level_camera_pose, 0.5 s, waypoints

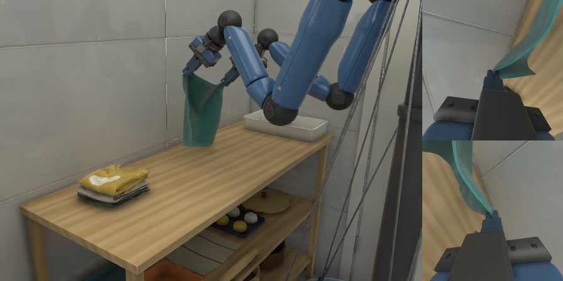R 61 254 1507, -63 73 25, -49 -63 60, 3. L -73 194 1348, -58 72 37, 63 69 -36, 3. Base. Camera 526, 1 31 95, 100 -2 0
R515563627437573525451437560003 L482548587442572537563569464003 B500500500

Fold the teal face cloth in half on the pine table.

R515559632441574532442433547000 L482554587446574541562567459000
